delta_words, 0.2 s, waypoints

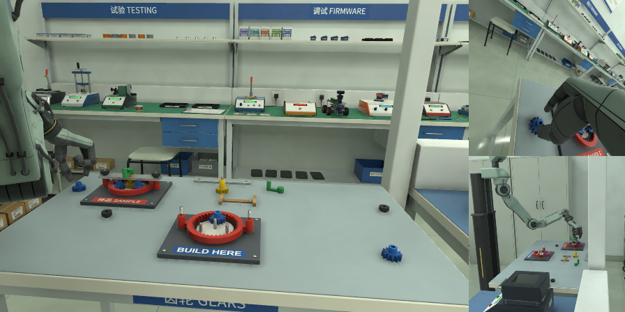R -490 360 985, 2 100 3, 57 -3 82, 18, tips 19 30 149, 20 82 150, 8 52 90, -14 49 80. Base. Camera 415, 0 29 96, 100 -2 0

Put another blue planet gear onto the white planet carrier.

R down 14 near 6 tipaway 0 open 1t500500500i500500500m500500500r500500499 B499500500
